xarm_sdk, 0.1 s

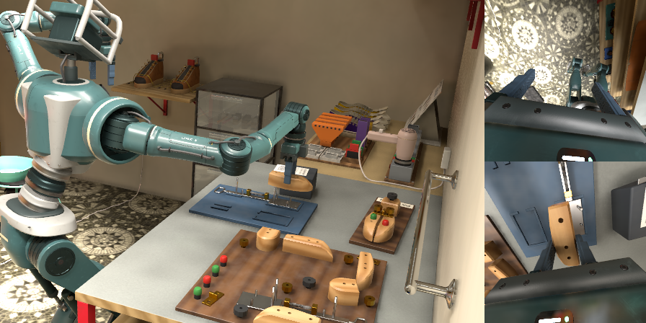R 539 -423 118, -1 0 -100, 90 44 0, 39. L 301 288 316, 0 0 -100, 0 -100 0, 110. Base. Camera -756 -1481 728, 68 66 -32, 72 -69 7
right.set_servo_cartesian([538.6, -423.1, 117.6, -179.7, -0.2, 115.9])
right.set_gripper_position(305)
left.set_servo_cartesian([300.9, 288.5, 316.3, -180.0, 0.0, 0.0])
left.set_gripper_position(850)
base.move(0.0, 0.0, 0.0)

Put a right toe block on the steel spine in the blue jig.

right.set_servo_cartesian([539.7, -422.4, 112.2, -179.7, -0.2, 115.9])
right.set_gripper_position(213)
left.set_servo_cartesian([300.8, 288.5, 316.2, -180.0, 0.0, 0.0])
